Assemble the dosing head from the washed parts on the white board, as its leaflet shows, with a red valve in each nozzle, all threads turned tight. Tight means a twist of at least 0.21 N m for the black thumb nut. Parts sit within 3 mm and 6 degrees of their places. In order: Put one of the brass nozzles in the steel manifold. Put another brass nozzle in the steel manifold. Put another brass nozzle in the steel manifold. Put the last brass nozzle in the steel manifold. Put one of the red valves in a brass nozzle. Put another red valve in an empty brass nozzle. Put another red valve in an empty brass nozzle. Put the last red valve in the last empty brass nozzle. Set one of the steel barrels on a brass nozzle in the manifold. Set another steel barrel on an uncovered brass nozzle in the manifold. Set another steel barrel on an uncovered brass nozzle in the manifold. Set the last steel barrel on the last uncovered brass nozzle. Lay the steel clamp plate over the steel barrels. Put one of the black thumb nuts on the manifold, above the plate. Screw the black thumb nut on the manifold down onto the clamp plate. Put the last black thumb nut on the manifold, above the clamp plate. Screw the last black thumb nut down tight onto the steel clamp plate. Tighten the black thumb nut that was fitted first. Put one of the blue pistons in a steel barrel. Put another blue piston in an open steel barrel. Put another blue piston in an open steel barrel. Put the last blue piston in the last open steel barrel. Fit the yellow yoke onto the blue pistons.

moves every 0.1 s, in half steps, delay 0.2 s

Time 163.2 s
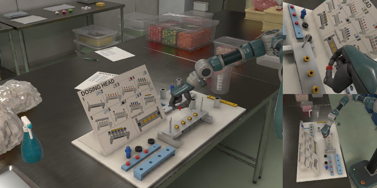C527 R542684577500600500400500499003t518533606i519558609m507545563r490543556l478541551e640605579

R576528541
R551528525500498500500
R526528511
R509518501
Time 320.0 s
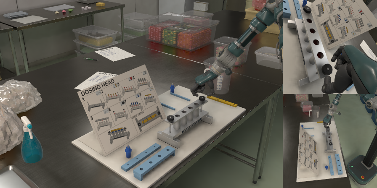C527 R569680597499600501400499492025t516518607i517573607m506544574r490540566l479539559e645567591

R501516499501460499500
R501510499501460499500i500502501
R500504497500460500500e485520507
R501500496500462500500
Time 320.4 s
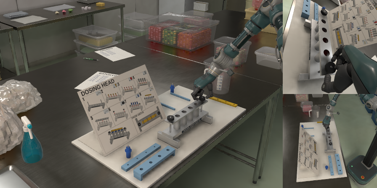C527 R569684597499600501407500464024t517520606i517574607m506544575r490540566l479539560e640570593

R503498497500476500500
R503498497500490500500
hold
hold
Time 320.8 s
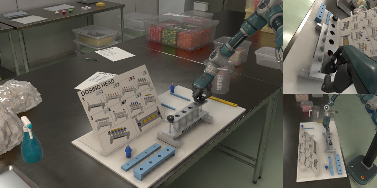C527 R569684597499600501417500445024t517520606i517574608m506544575r490540567l479539560e637573594

R499498499t500502501i500497500
R497498500t500504501i500495500
Rt500504500i500495500
Ri500495500
Rt501503500i501495500
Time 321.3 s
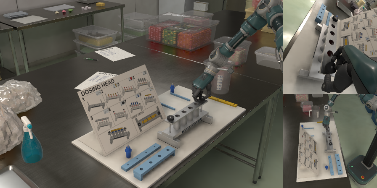C527 R569684597499600501417500445021t517521607i517572608m506544575r490540567l479539560e636573594

Ri501495500
Rt500501500i500500499
R503498497500504500500t500503498i501495497m500500498r500500498l500500499
R503498497500522500500t501510496i502489495m500500497r500500497l500500497
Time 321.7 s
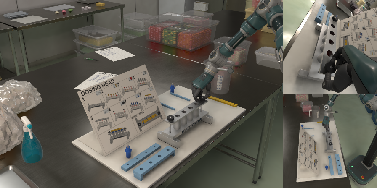C527 R569684597499600501417500445016t517525607i517567608m506544575r490540567l479539560e636573594

R503498497500542500500t501514495i503485493m500500497l501500497
R503498497500556500500m500500497r500500497
R503496497503564500500t502515494i502485493m500500497r500500497l501501497
R503496497503570500500m500500497
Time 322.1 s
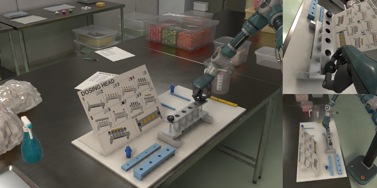C527 R569684597500600501408500462013t516526606i518565607m506544572r490540564l479539557e638572594

R504496496501574501500m500500497r500500497
R504498496500576500500m500500497r500500497l500500498
R503498494500580500500e527528504
R501498496500582500500i503484493m500500497r500501497l500500498
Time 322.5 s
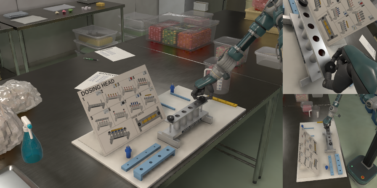C527 R569684597500600501401499511013t517527606i517566608m506544568r490540560l479540554e645572593

R501496496503584500500
R501496496503584500500
R500496494503584500500t501514494m500501498r500501499l500501499
R500496494501584501500
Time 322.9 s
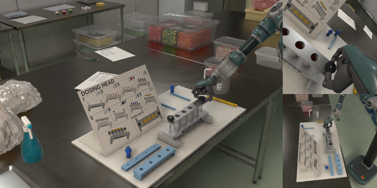C527 R570684597500600501423499563013t517527606i517566608m506544565r490541557l479540552e649579594

R500496494500582500500
R499496496500580500500i503484492r499501499l500501499
R499496496503576500500
R497496497503572500500
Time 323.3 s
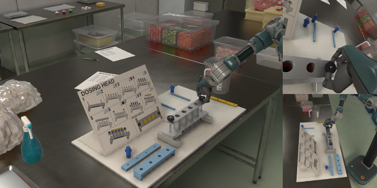C527 R570684597500600501470500595013t517527606i517566608m506545563r490542557l478541551e649596596

R497496497501568501500
R497496497501564501500
R499496499501556501500
R497496500500534500500
